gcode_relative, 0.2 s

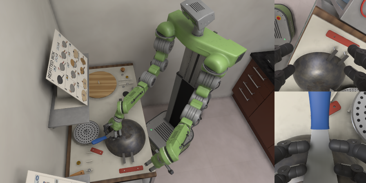R 676 -18 123, 49 4 -87, 8 -100 0, 23, tips 18 -20 129, 18 19 131, -18 26 129, -18 -27 130. L 580 320 232, -1 -25 -97, 100 -3 0, 78, tips 18 47 147, 18 -47 147, -18 -47 147, -18 46 147. Base. Camera 912 538 1327, -40 -48 -78, -79 61 2

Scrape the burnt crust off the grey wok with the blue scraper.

T1 G91 G1 X-23.4 Y-1.6 Z-0.2 A0.0 B0.1 C0.0 S20.7
T2 G91 G1 X0.4 Y0.1 Z-0.2 A0.0 B0.0 C0.0 S78.8
